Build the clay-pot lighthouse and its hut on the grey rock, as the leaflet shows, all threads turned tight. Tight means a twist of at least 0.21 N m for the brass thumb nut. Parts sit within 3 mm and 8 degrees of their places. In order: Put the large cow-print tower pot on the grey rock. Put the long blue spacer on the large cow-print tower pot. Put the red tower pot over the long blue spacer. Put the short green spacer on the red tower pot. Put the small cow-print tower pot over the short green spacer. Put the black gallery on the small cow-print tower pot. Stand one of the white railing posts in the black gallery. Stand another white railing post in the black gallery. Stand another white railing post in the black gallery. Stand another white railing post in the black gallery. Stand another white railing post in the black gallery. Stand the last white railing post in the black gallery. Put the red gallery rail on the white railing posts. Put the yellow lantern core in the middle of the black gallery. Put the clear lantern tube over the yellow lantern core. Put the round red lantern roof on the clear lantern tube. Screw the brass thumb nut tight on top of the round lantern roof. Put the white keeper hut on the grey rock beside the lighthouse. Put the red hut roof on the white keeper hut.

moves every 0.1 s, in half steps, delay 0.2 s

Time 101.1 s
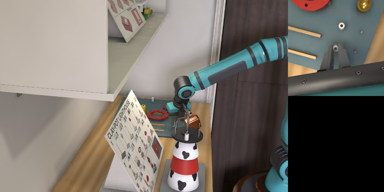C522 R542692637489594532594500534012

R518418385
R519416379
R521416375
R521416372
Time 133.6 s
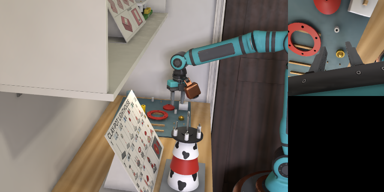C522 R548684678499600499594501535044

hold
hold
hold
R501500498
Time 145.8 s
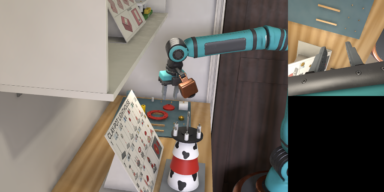C522 R532652619493598517594500534044

R488542644513500505500
R486542643513500505500
R485542642514500504500
R485542642514500504500
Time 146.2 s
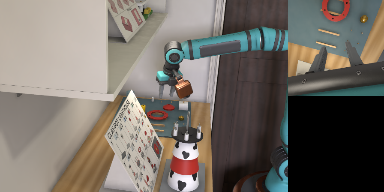C522 R530659642491597523594500535044

R485542642511502504500
R482542643510502503500
R482544643508500502500
R482544643
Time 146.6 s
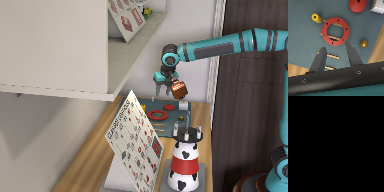C522 R527666664489595529594500534044

R482544643503500502500
R482544643
R482546643
R482546643
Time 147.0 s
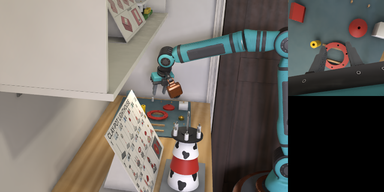C522 R524673687488594532594500534044

R482548643
R482548634
R484548621
R488544591
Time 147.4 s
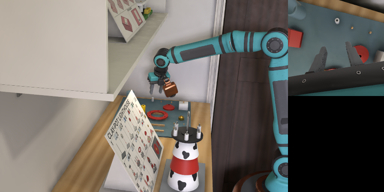C522 R521681709488594532594500534044

R492540560
R498526531
hold
hold
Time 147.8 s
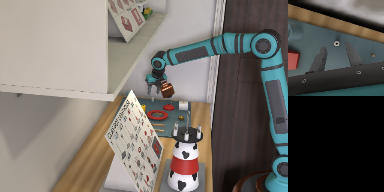C522 R519688723488594532594500534044

R502498501
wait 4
R499496497
hold
hold
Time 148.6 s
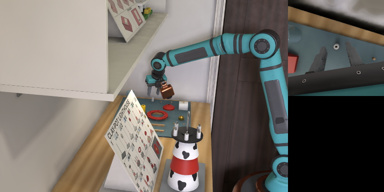C522 R519689725488594532594500534044

hold
hold
R501508498500500500486
R501520498
R501530498
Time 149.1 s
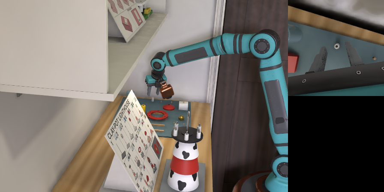C522 R518689724488594532594500534044

R501534498
R503530499
R503524499
R503514499
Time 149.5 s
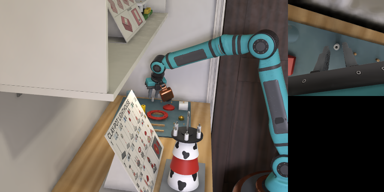C522 R518694724488594532594500534030

hold
hold
R500498500500500500470
hold
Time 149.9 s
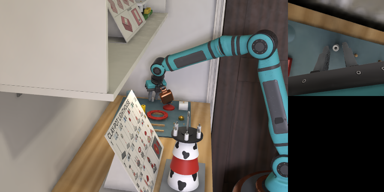C522 R518697724488594532594500534030

hold
hold
R503494499
R503480499
R502464497
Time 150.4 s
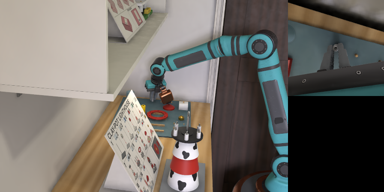C522 R518697724488594532594500534012

R504454481500498500500
R507454462500494500500
R509454431500490500500
R514452403500484500500
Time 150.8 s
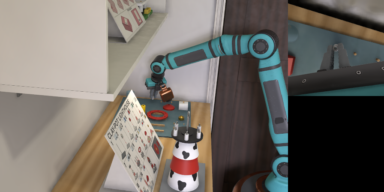C522 R518693724488594532594500534011

R515450381500482500500
R519448371500480500500
R518450366500478500500
R519450364499476502500
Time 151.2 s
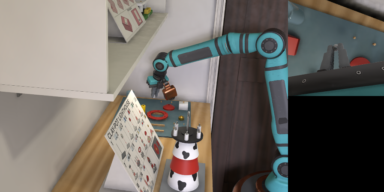C522 R520686711486594532591500541011

R519452364497476501500
R520450365497476501500
R520452365498474499500
R519452364500474500500
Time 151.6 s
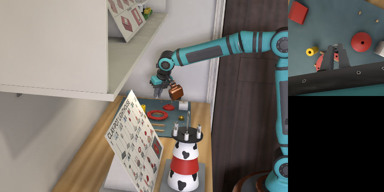C522 R522678689482594530585500552011

R520452362500474500500
R520454362500474500500
R520454362498474499500
R520454362498474499500
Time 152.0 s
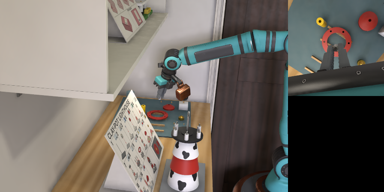C522 R525671668478594527578500563011

R521454363497474501500
R521454363499474502500
R521454363499474502500
R521456363498474499500
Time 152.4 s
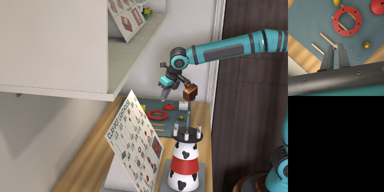C522 R528664646475594524568499574011

R520456362498474499500
R520456362498476499500
R520454362500478500500
R521454363500478500500
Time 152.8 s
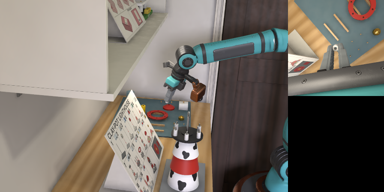C522 R531657624472594520557500582011

R520454362497480501500
R520454362497484501500
R521454361
R519454360
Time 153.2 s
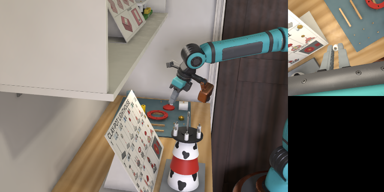C522 R534650602470594517546499589011

R520456358
R519456360500498500500
R519456360
R520456358
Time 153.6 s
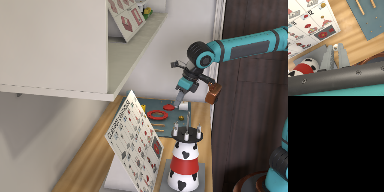C522 R537643580469594515543500590011

R520458358
R519462360
R517466370
R515476385
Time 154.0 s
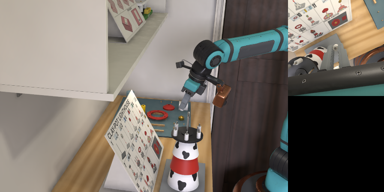C522 R540637557469594515542499591011

R513490417
R509504447
R507506474
R504504489
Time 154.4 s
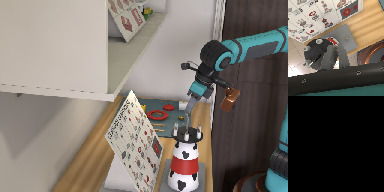C522 R542633538469594515542499591011

hold
hold
hold
hold
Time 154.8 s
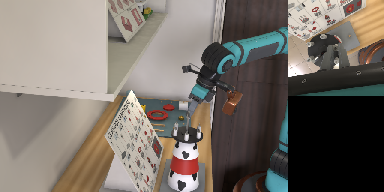C522 R543634535469594515542500591011

hold
hold
R503498502
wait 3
R505498503498500499500
R505500503
R505504503
R503508502
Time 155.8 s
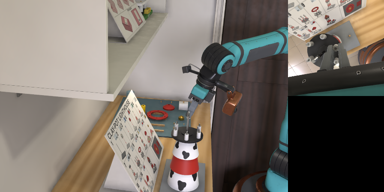C522 R543634535469594514542500591011

R502512501
R502512501
R503512499
R503512499
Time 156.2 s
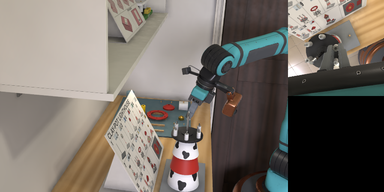C522 R543636535469594514542500591011

R503512499
R503512499
R503512499
R503512499
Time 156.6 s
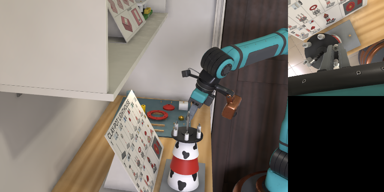C522 R543638535469594514542500591011

R502512501
R502512501
R502512501
R503512499
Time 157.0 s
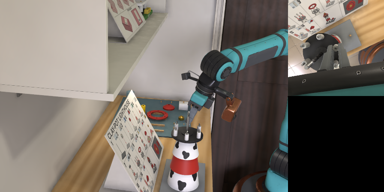C522 R543641535469594514542500591011

R504512500
R504510500
hold
hold
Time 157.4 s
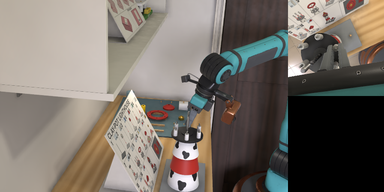C522 R543643535469594514542500591011

hold
hold
R502496501500500500511
hold
hold
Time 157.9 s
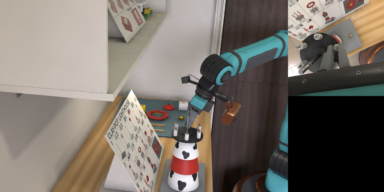C522 R543644535469594514542500591011

hold
R503484499
R503462499
R502448504
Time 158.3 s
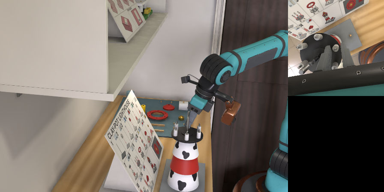C522 R543643535470594514542500591022

R501448510
R495460532
R486478562
R477494593
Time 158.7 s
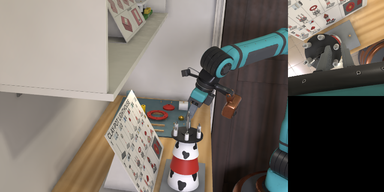C522 R543637536470594514542500591022

R470508620
R467518632500506500500
R466522638499514497500
R467526641499524495500
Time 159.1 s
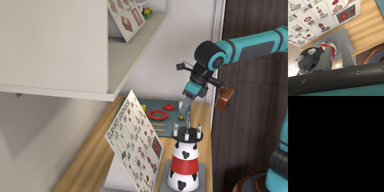C522 R539636551470594514542500591022

R467528641497532493500
R468534639495536492529
R469538638495540492500
R473542635493542491500
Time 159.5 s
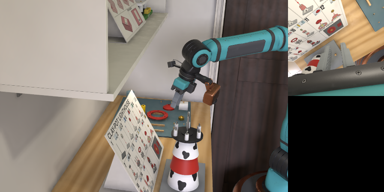C522 R533641573474595516553500585022

R474548633493544491500
R476552633492544493500
R476556633492544493500
R477558631492544493500
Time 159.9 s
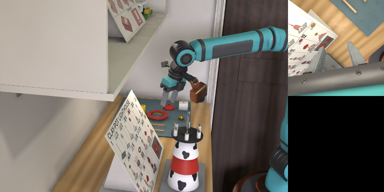C522 R528648594483597517571500570051

R477558631490546494500
R478560629490546494500
R477560631490546494500
R478560629489546496500
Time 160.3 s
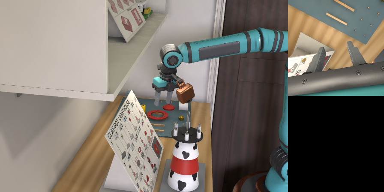C522 R523658615491598515586500551051

R477560628490546497500
R477560628490544497500
R477562628489542498500
R477564628489542498500
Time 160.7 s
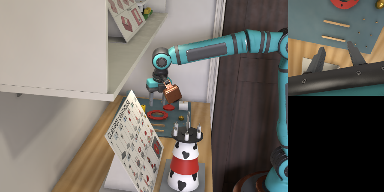C522 R519668635497599510596500527051

R478566629489540498500
R480564623491538499500
R479564616493534500500
R483560595495528501500
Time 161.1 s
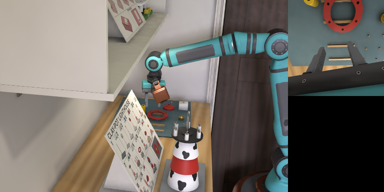C522 R515678656500600504600500504051

R489554568495520501500
R494540541497512501500
R499522521
hold
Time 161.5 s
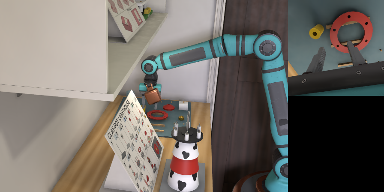C522 R512688670500600500599500489051

hold
hold
hold
R503508499500500500486
R503520499
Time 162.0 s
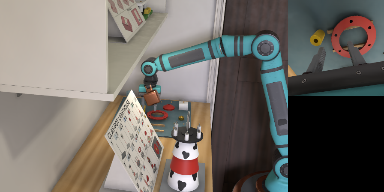C522 R512691672500600500599500488051

R502530501
R500534500
R502528501
R503522499
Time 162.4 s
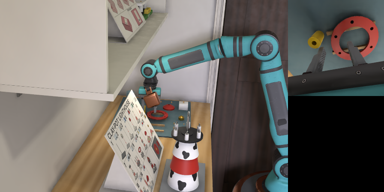C522 R512694672500600500599500488051

R503512499
hold
hold
hold
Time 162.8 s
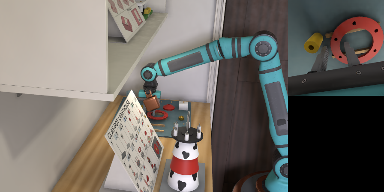C522 R512698672500600500599500488037

R502498501499500502462
hold
hold
hold
R503486499
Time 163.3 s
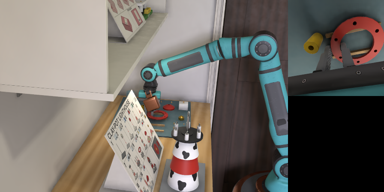C522 R512698672500600500599500488021

R503464499
R506448494
R509444485
R517444464
